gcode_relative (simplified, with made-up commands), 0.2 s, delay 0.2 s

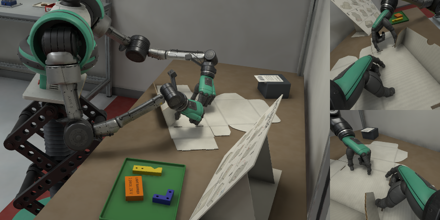R 480 -79 36, -8 57 -82, 99 9 -3, 50, tips 15 2 124, 15 91 125, 6 43 75, -10 40 66, -22 39 60. L 515 52 17, -36 -4 -93, -12 99 0, 48, tips 17 -4 124, 16 -90 126, 6 -44 71, -10 -41 63, -21 -39 57. Base. Camera 294 -1463 748, 6 90 -44, 100 -5 4

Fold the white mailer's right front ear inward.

T1 G91 G1 X2.1 Y-17.2 Z0.6 A0.0 B0.0 C0.0 S52.2
T2 G91 G1 X0.0 Y0.0 Z0.0 A0.0 B0.0 C0.0 S32.6
T2 M100 (thumb) -0.1 1.3 -0.3
T2 M100 (index) 0.0 -1.0 -0.5
T2 M100 (middle) 0.0 0.0 -1.1
